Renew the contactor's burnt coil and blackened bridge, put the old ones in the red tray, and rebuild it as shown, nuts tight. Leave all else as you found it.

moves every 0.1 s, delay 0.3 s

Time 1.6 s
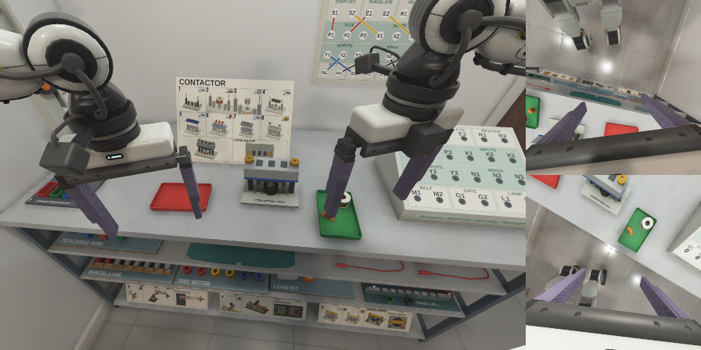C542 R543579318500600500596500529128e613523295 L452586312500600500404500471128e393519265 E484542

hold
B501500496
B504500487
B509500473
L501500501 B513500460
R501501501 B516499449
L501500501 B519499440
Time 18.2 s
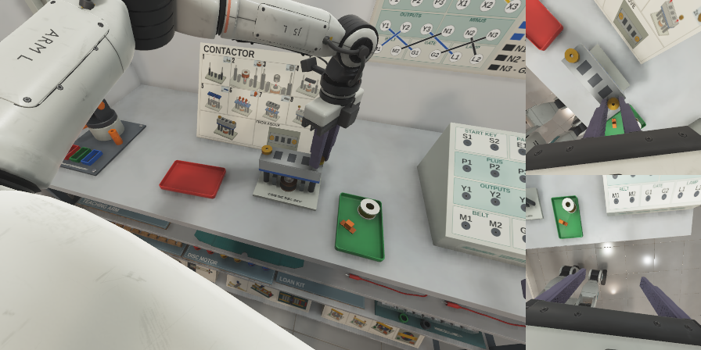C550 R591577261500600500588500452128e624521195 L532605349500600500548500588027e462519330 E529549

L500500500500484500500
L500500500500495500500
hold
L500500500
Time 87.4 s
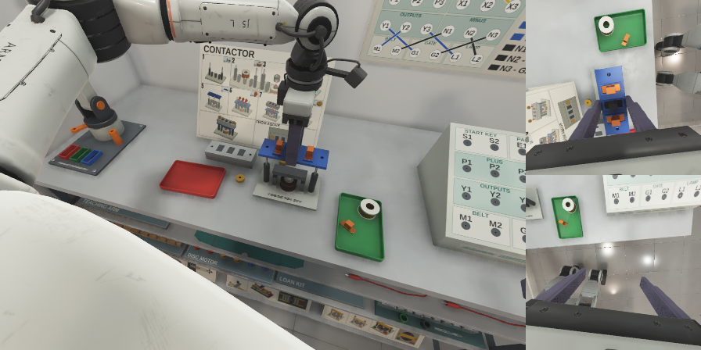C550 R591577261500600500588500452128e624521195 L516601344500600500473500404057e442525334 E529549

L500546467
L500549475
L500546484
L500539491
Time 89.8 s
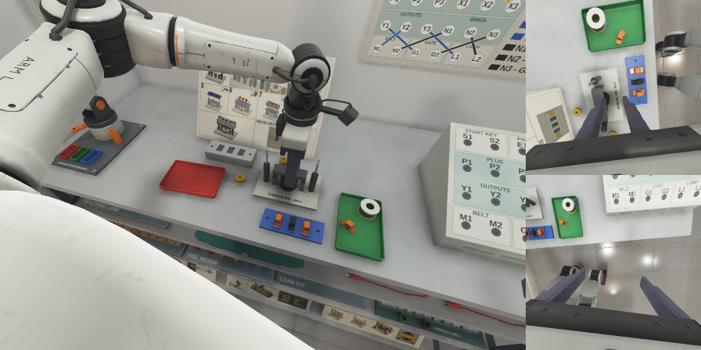C550 R591576261500600500588500452128e624521195 L516613349500600499472499404044e444531334 E529549

hold
hold
hold
L500510500500499500500
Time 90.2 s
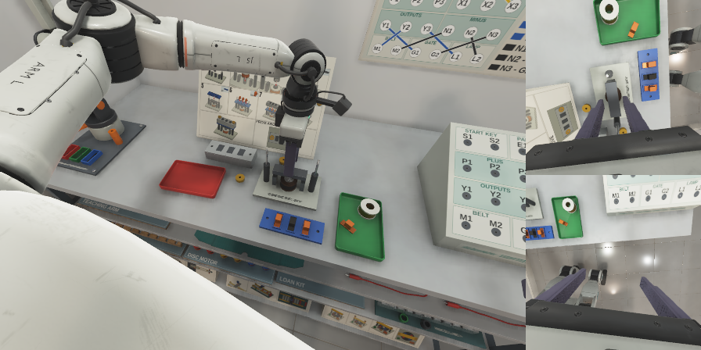C550 R591576261500600500588500452128e624521195 L516615354500600500472500404044e445532335 E529549

L501521499
L501524499
L500520500
L500512500
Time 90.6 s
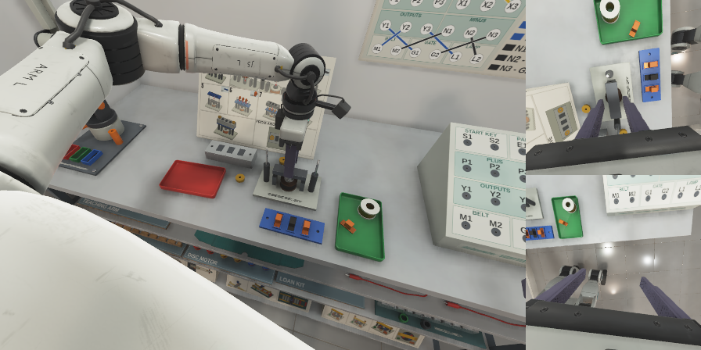C550 R591576261500600500588500452128e624521195 L516621354500600500473500404044e445535335 E529549

hold
hold
L500500500500500500460
L500500500500500500460
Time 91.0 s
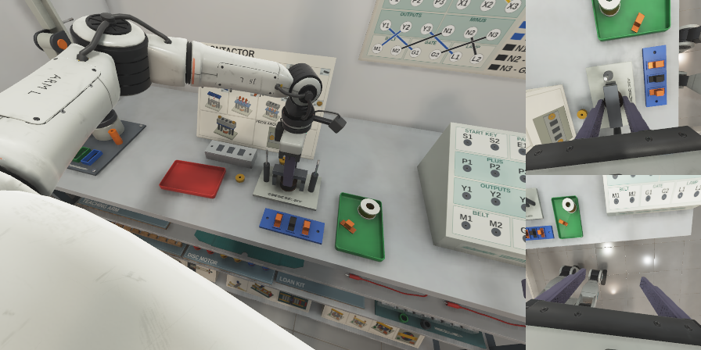C550 R591576261500600500588500452128e624521195 L516625354500600500473500404044e446537335 E529549

L500500500500500500460
hold
L500500500500500500472
hold
hold
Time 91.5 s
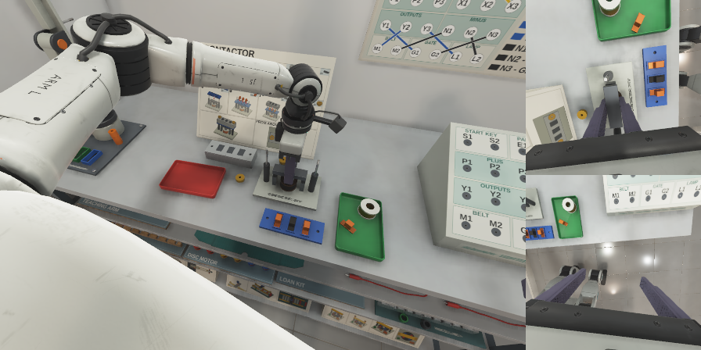C550 R591576261500600500588500452128e624521195 L516625354500600500473500404028e446537335 E529549

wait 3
L499490499e501490500
L499481497e496485499
L497481487e493490500
L492488475e488494500
L485498463e480493499
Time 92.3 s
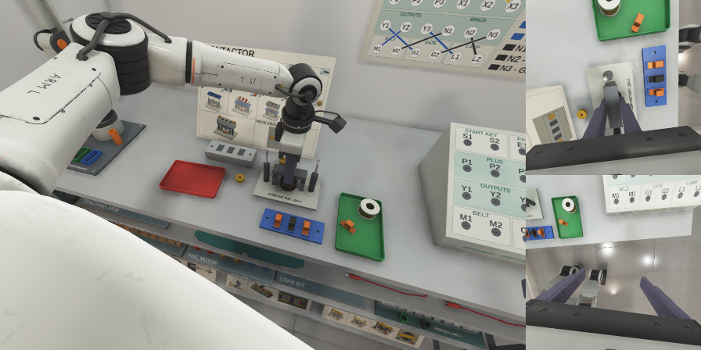C550 R591576261500600500588500452128e624521195 L516621353500600500473500404028e446534335 E529549

L476507456
L468510462
L461511474
L453513487
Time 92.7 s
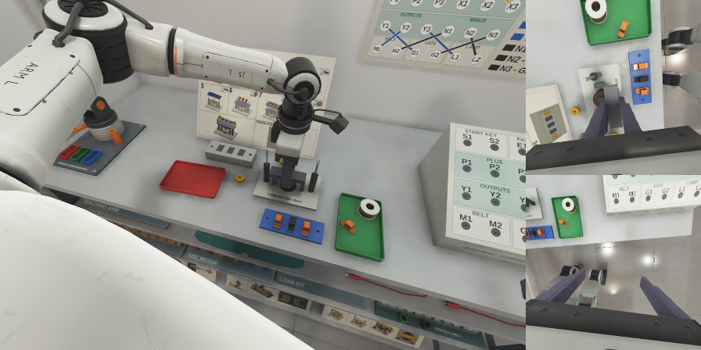C550 R591576261500600500588500452128e624521195 L511619341500600501473501404028e437532334 E529549

L449515497499501501500
L457518502
L471520503
L486519503e494505498
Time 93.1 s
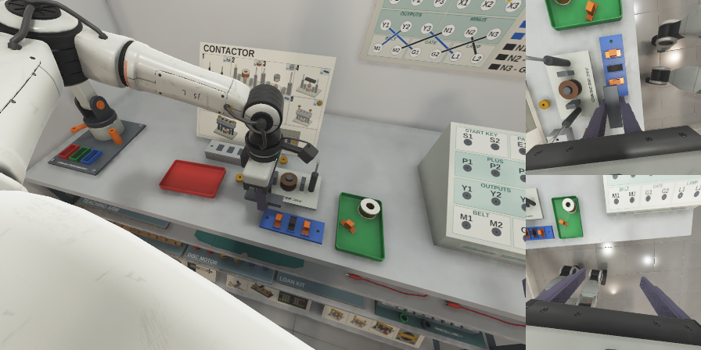C550 R591576261500600500588500452128e624521195 L490626331500600500473500404028e419534331 E529549

L496516502501500500512
L500509500
hold
L500500500
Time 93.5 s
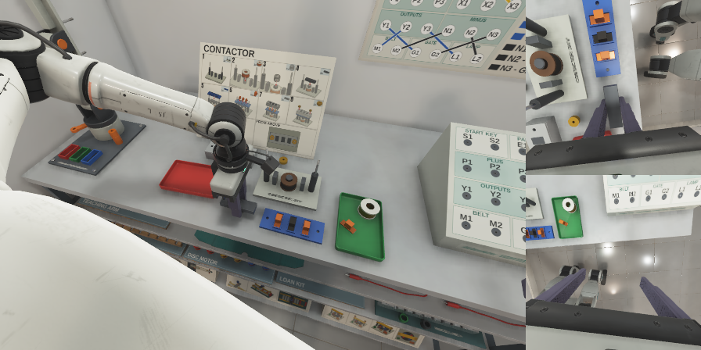C550 R591578261500600500588500452128e625521195 L482636332500600500472500404028e413539329 E529549

hold
hold
hold
hold
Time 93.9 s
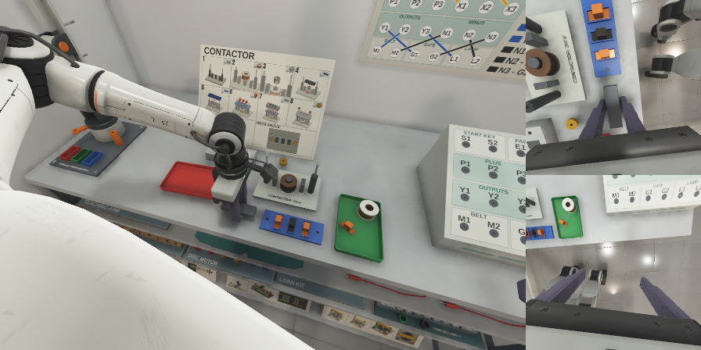C550 R591578261500600500588500452128e625521195 L482637332500600500472500404040e413539329 E529549

L500490500
L500480500500500500503
L503477499
L509480498499500500510
L522486497
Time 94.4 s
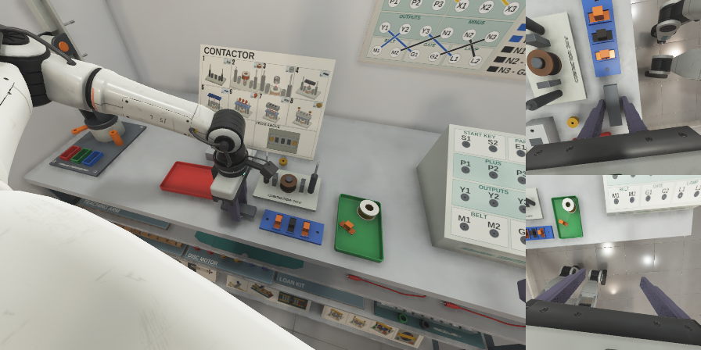C550 R591578261500600500588500452128e624521195 L482632332500600501472501404040e412538328 E529549

L537491496500500501509
L546494500
L549495507500499500505e548495510
L543496519
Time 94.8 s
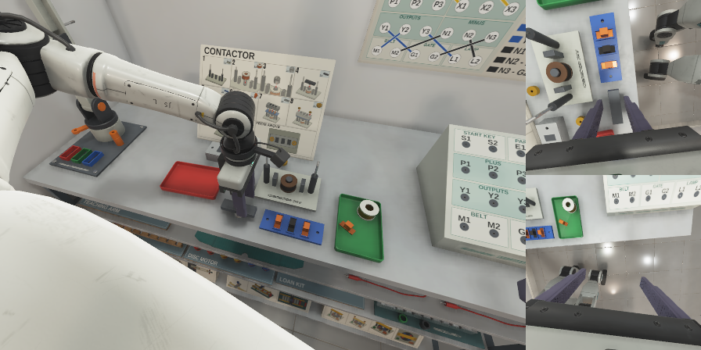C550 R591578261500600500588500452128e625521195 L494625331499600500472500404059e420535331 E529549

L535496531
L526497539
L519499542
L512503533
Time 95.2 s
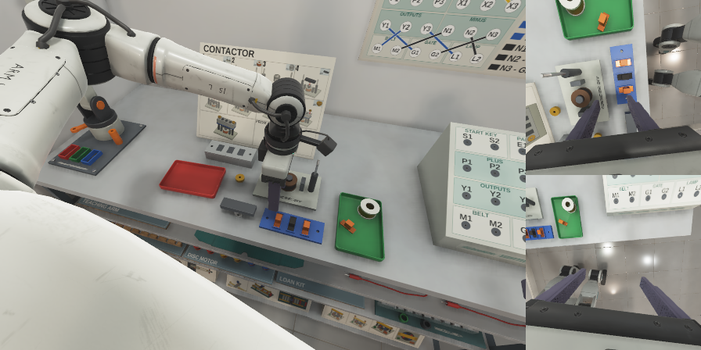C550 R591576261500600500588500452128e624521195 L512622341499600499473499404064e439533335 E529549

L506506520
L501505510
hold
hold
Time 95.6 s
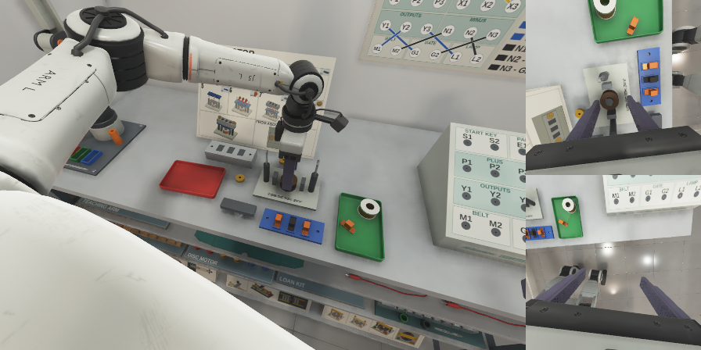C550 R591577261500600500588500452128e624521195 L516624354499600499473499404064e446536335 E529549

L500500500
L500501500
L500509500
L500517500
L500519500
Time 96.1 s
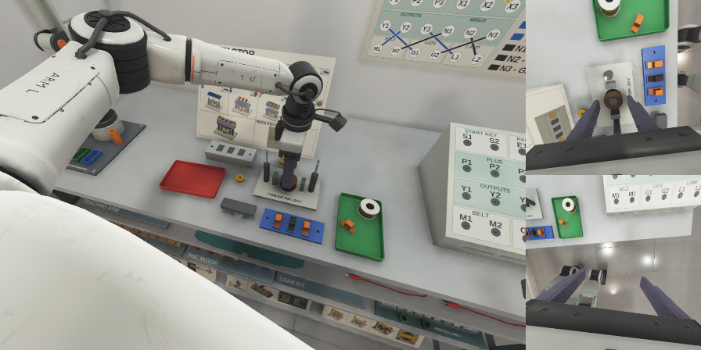C550 R591577261500600500588500452128e624521195 L516624354500600500473500404064e446537335 E529549

L500516500
L500509500
hold
L500500500
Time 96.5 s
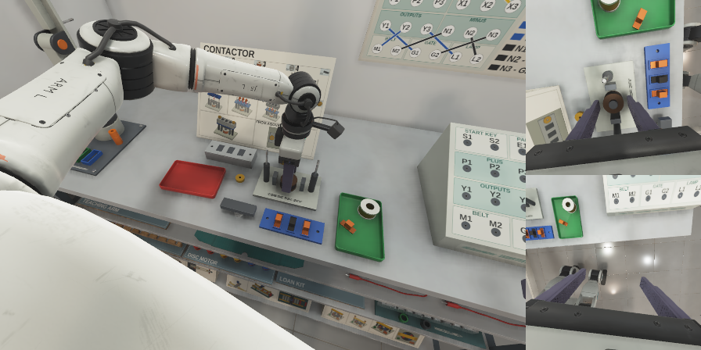C550 R591577261500600500588500452128e624521195 L516631354500600500473500404064e447540335 E529549

L500500500500500500460
L500500500500500500460
L500500500500500500460
L500500500500500500460
L500500500500500500490
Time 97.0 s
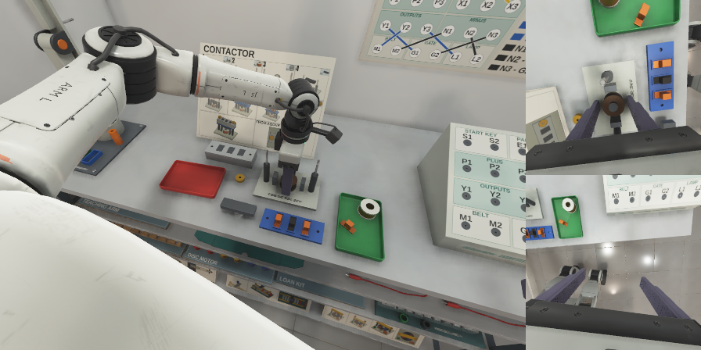C550 R591577261500600500588500452128e624521195 L516632354500600500473500404063e448541335 E529549

L500500500500500500490
L500500500500500500490
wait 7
L500490500
L500479500
L500473500
L498473498
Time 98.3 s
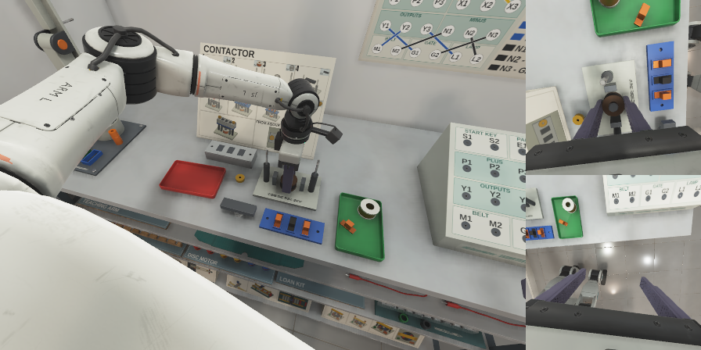C550 R591577261500600500588500452128e624521195 L516631354500600500473500404047e447540335 E529549

L493481490
L486490480
L475496469
L466499460e464494497
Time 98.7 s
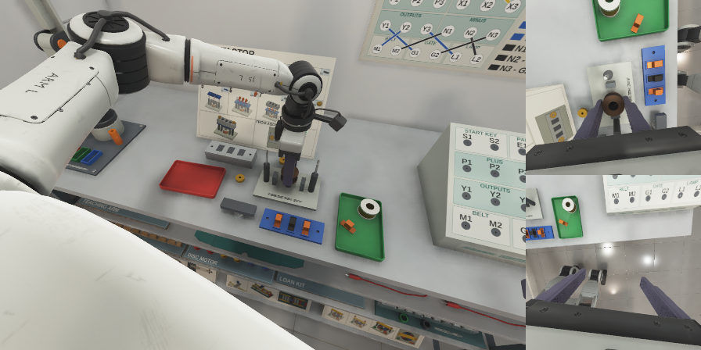C550 R591577261500600500588500452128e624521195 L515621353500600500473500404047e444535335 E529549

L458501459e459495494
L453502463e453496490
L446504475
L442503490
